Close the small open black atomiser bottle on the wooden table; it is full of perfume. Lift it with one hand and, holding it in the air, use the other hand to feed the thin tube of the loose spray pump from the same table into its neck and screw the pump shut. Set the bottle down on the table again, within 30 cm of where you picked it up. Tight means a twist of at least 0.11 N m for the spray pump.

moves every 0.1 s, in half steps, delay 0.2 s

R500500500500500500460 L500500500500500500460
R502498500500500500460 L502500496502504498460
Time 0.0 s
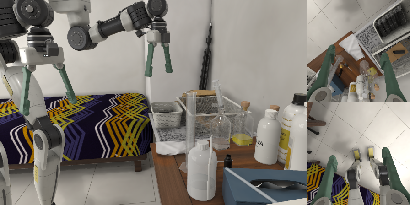C515 R426546398500600500438500422124e339493383 L505533474500600500562500578124e423494496

R504498500498500498460 L507500491505510495460
R508494499499498494460 L514500482509518489460
R512490498497498492460 L524500469516528482460
R519486496495498489460 L531498458521540476463
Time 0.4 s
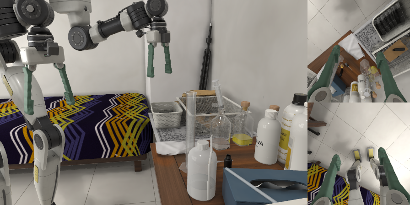C515 R427545398502600499438501421091e339493383 L507533472505600504568494573087e424494498

R521486495495498489468 L538498452524548473500
R523484495496498487500 L541498447524550473500
R525482495494498487500 L539498444525552475500
R525482495494496487500 L539496442525554477500
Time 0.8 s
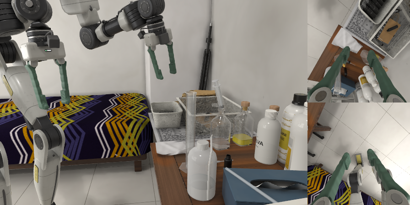C515 R431542397511599496439503420045e339493378 L515532462527595517584468543050e436490512

R525484495496496487500 L539494442527556479500
R525482495496496485500 L540494440527556481500
R525482495496496485500 L540494440526556483500
R527482495496496485500 L540492440528556487500
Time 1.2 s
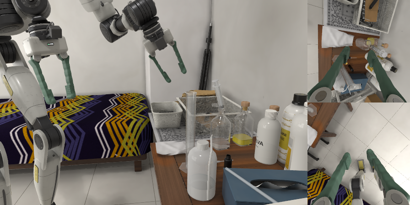C515 R437538396521597492442506419045e341492372 L523532449550584521586449498050e458480518

R529482494494496485500 L538492440528556489500
R529480494494496485500 L538492440527556491500
R531478494496496485500 L537492442527556491500
R531478494496496485500 L537492442527558493500
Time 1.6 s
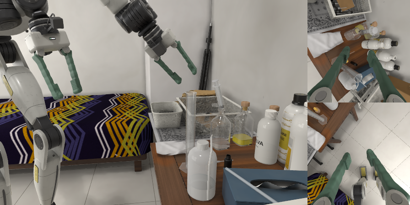C515 R443534395532594488445508417045e344491364 L531530436565574514570447453050e476470513

R533478494494494485500 L537494442525558495500
R537476495492492483500 L537494442524558499500
R541474493492492481500 L537494444524558499500
R543472491494492481500 L539494448520558499500
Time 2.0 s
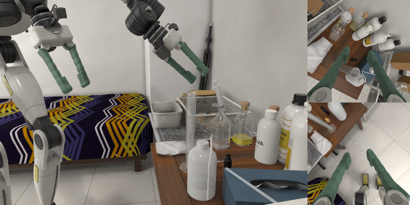C515 R451528394544589486450511414045e349487355 L540529424572570498539458418050e490456507

R547468492494492481500 L538496450518558500500
R550466490493492479500 L538496456516560502500
R554466491491490477500 L535496458512562501500
R558464491491488477500 L536498466508562499500
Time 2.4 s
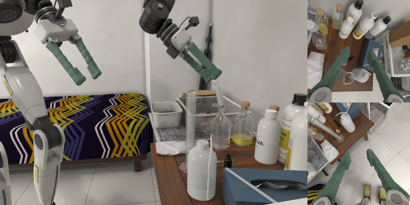C515 R461522392558580484457513411045e358480344 L548528413567571478498472404050e500441505

R562462490491488479500 L532500470506562499500
R562460492493486479500 L529498477506560499500
R561458494493486479500 L526498483506560497500
R562460490490486481500 L522500487508560497500
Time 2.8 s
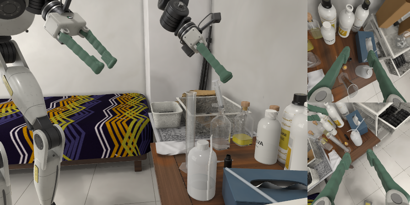C515 R474513390572568485468513406045e369469333 L556528406552572455455479413050e504432508

R562460492490486483500e539454477 L515500490510560497500
R559462493492488483500 L511498493513560496500
R557464495492488483500 L506496497515560496500
R555466495492486485500 L502494498519560496500
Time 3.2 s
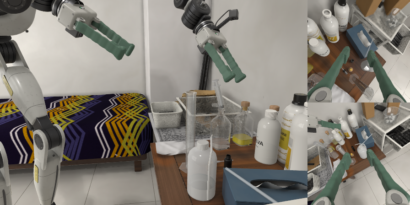C515 R488505388582556488478510403045e378459329 L560528404531575442420487441050e506427506

R553464495492486487500 L498494500521558497500
R551466494492488487500 L494492497523556495500
R553466497491488489500 L494488499525556495500
R551468496493488489500e522474499 L494484501523554495500
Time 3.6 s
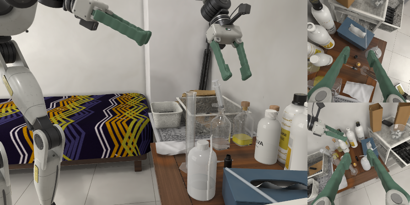C515 R501496387589545493490504401045e383453328 L559526404505584447401497485050e508421494

R545470498495490491500e520474499 L494484501521548495500
R532478498495492493500 L494488501519536496500
R522486499497494496500 L496490500512524498500
R512492499 L498496500506512499500
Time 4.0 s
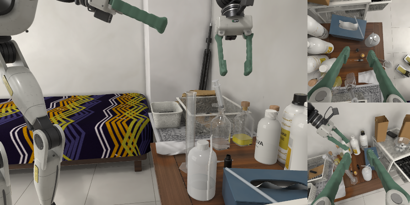C515 R510491387592540498497501400045e387448328 L558523405493591459402500517050e508415477

L498500500504504499500
hold
L500500500500500500500
hold
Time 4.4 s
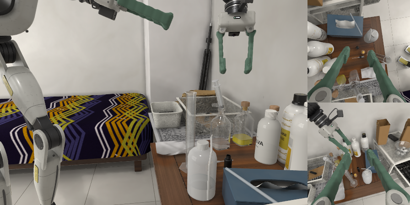C515 R511490387592539498498500400045e388448328 L558523405492592462402500521050e507414473

hold
R500504500e496514503 L500504502
R500514500e482546512 L500514502e502510500
R498526500e475574519 L498526502e504520500
R498536500e475586523 L498534500e506528503
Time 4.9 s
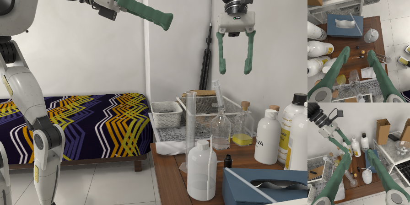C515 R511491387592539498498501400045e386452329 L558524405492592462402500521050e508415473

R500542500e477588525 L500544502500500500500e506536501
R500546500e478584528 L500548500e504542499
R500542500e483574522 L500542500e506538501
R500536500e488564517 L500536500e508534503
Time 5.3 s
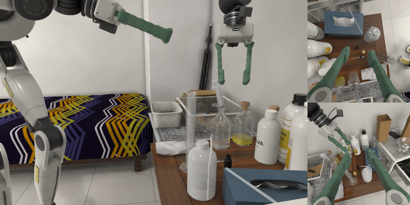C515 R511501387592540498498501400045e380471335 L557534405491592462402500521050e509423474

R500536500e490560515 L500536500e506534503
R500536500e492558515 L500536500500500500500e506534503
R500538500e492558515 L500538500e506536503
R500540500e490560517 L500540500e506538503
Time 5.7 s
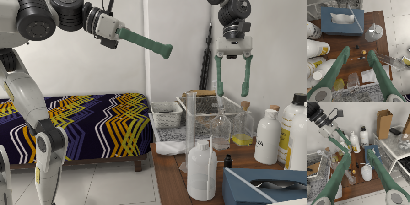C515 R511509387592539498498500400045e378484338 L557542405491592462402500521050e510430474

R500540500e492558517 L500538500e506536503
R502534500e494554515 L500534500e508534503
R500538500e494554515 L502538498e506536503
R500542500e492556517 L502542500e506538501
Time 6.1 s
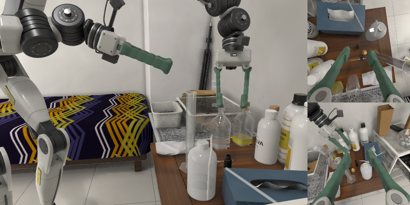C515 R511518387592539498498501400045e376497342 L557550405491592462402499521050e511438475

R500538498e492554517 L500540500e508536503
R500538500e494554517 L500538500e507536505
R500538500e494554515 L500538500e507536505
R500538500e494554515 L500536500e509536505
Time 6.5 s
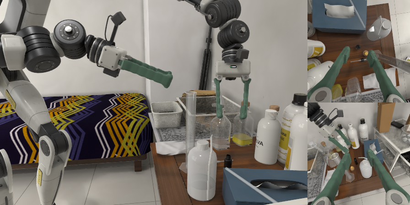C515 R511528387592539498498500400045e374509345 L558561405491592462402500521050e513447476

R502538500e494554519 L500536498e509536505
R502538500e493556521 L500540498e507538505
R500538500e493558523 L500540500e509540507
R498538500e491560525 L500536500e511538509
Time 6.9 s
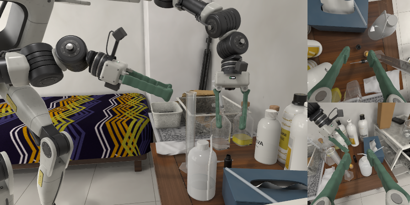C515 R511535387592539498498501400045e372521349 L558568405491592462402500521050e515455477

R500528498e495558526 L502528500e512532514
R502518498e495548528 L500518498e511524511
Re492528529 L502506498e505512507
hold
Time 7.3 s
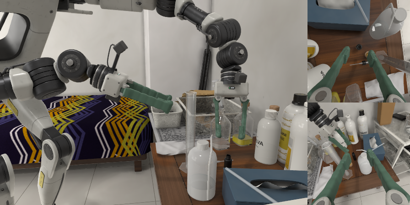C515 R511541387592539498498500400045e371533355 L558574405492592462402500521050e517462480

hold
hold
hold
L496516500500500500495
